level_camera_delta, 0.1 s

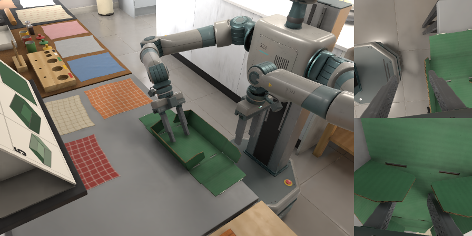R 42 749 799, 36 81 -47, 80 0 60, 60. L 277 674 722, -1 100 -1, -79 -1 -61, 66. Base. Camera 1549, 3 64 77, 100 -4 0

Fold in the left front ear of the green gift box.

R500511501502500501501 L525528514501500499500 B500500500
